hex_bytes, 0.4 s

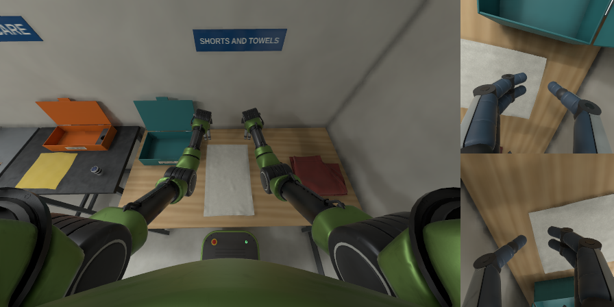R 111 777 628, 0 100 0, -12 0 -99, 34, tips 0 -26 146, 12 25 147, -12 25 147. L -146 776 623, 0 100 0, -16 0 99, 34, tips 0 26 146, 12 -25 147, -12 -25 147. Base. Head 0 58. Camera 937, 0 85 53, 100 0 0

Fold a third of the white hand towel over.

7FF7FE973800800800BAF8008008008008008008008008008027F7971800800800BB1800800800800800800800800800800800800800800
